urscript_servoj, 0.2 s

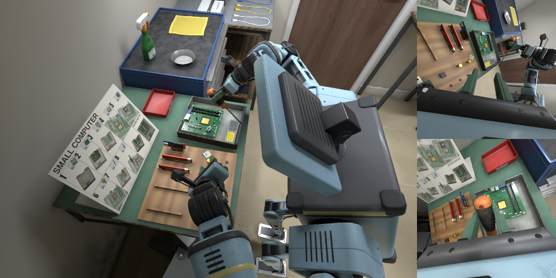R joints 122 69 -63 133 -101 91 73, 471 -285 227, 61 6 -79, -13 -97 -18, 33. L joints -16 128 66 122 -39 35 23, 435 68 286, 17 -81 -56, -53 -55 64, 36. Torso joints 382. Base. Camera 365 417 911, 11 -57 -81, -98 -20 0
servoj([2.1206, 1.1961, -1.0941, 2.3147, -1.7614, 1.5850, 1.2779]) # right
rq_move(180) # right
servoj([-0.2850, 2.2260, 1.1452, 2.1293, -0.6804, 0.6033, 0.4038]) # left
rq_move(172) # left
set_torso([0.382])
set_base([0.000, 0.000, 0.0000])

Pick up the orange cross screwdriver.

servoj([2.1410, 1.0553, -1.0753, 2.2716, -1.7254, 1.5796, 1.3511]) # right
rq_move(254) # right
servoj([-0.2800, 2.1774, 1.1438, 2.1380, -0.6731, 0.6437, 0.3789]) # left
